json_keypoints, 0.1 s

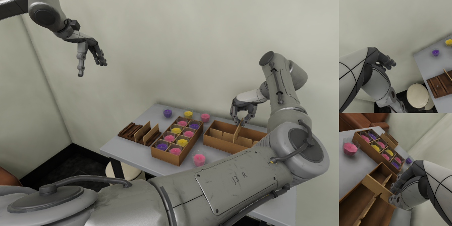R 729 -408 894, 8 6 -99, 11 99 7, 0, tips 17 42 134, 25 57 135, 7 55 135, -11 47 60. L 631 133 1115, 0 0 -100, -100 0 0, 104, tips 9 10 133, 25 -112 135, 6 -113 135, -11 -113 131. Base. Camera 46 -390 1339, 80 31 -52, 33 -94 -6
{"right": {"points": [719.6, -416.0, 1013.0, 728.1, -418.4, 892.9, 730.3, -398.5, 894.3], "thumb": [17.1, 42.0, 134.1], "index": [25.1, 57.0, 135.1], "middle": [7.1, 55.1, 135.1], "ring": [-10.9, 47.1, 60.0]}, "left": {"points": [631.1, 133.3, 1234.5, 569.0, 133.5, 1114.7, 692.7, 133.4, 1114.4], "thumb": [8.8, 9.9, 133.1], "index": [24.9, -112.5, 134.8], "middle": [6.5, -112.6, 135.3], "ring": [-11.4, -113.2, 131.3]}, "base": [0.0, 0.0, 0.000]}

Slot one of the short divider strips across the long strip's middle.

{"right": {"points": [717.9, -416.3, 1005.5, 726.5, -418.6, 885.4, 728.7, -398.8, 886.9], "thumb": [15.1, 60.0, 127.1], "index": [23.8, 47.8, 132.0], "middle": [6.0, 46.1, 130.4], "ring": [-10.9, 47.2, 60.0]}, "left": {"points": [630.9, 133.3, 1234.7, 568.9, 133.5, 1114.8, 692.6, 133.3, 1114.6]}}
